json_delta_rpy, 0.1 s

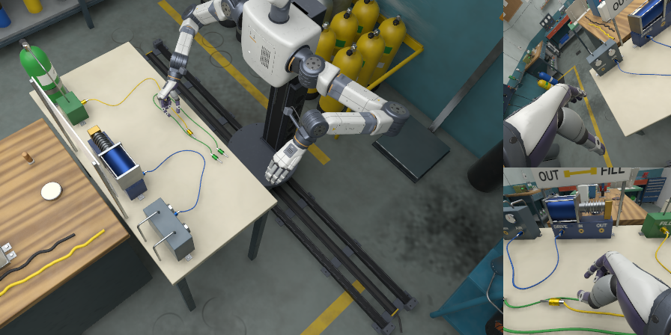R 478 -156 84, 14 63 -76, 98 -21 0, 16, tips 15 25 125, 15 68 125, 6 44 75, -10 40 66, -21 39 59. L 400 420 318, 0 0 -100, -100 0 0, 96, tips 15 12 123, 21 -106 124, 4 -106 125, -13 -107 122, -28 -104 102. Base. Camera 970 803 1567, -35 -32 -88, -75 65 6

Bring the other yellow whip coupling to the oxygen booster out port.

{"right": {"position": {"x": -4.6, "y": 6.5, "z": -4.8}, "rotation": {"roll": 0.2, "pitch": -0.2, "yaw": 2.7}}}
